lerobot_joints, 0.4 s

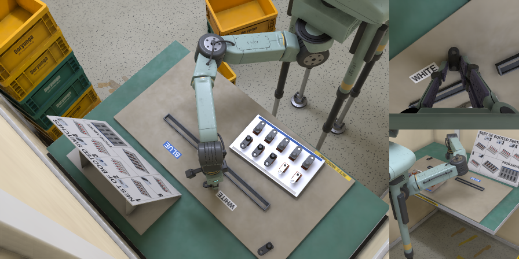R joints 42 104 -91 90 -76 89 81, 777 33 27, 0 0 -100, -56 -83 0, 28. Torso joints 617. Base. Camera 1084 375 1376, -27 -35 -90, -68 73 -8
{"j1.pos": 42.2, "j2.pos": 103.7, "j3.pos": -90.8, "j4.pos": 89.9, "j5.pos": -76.3, "j6.pos": 89.3, "j7.pos": 81.4, "grip.pos": 23, "t1.pos": 617.0, "forward.pos": 0.0, "left.pos": 0.0, "turn_left.pos": 0.0}

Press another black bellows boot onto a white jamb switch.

{"j1.pos": 42.2, "j2.pos": 103.6, "j3.pos": -90.9, "j4.pos": 89.9, "j5.pos": -76.3, "j6.pos": 89.3, "j7.pos": 81.4, "grip.pos": 10, "t1.pos": 617.0, "forward.pos": -0.1, "left.pos": -0.1, "turn_left.pos": 0.0}
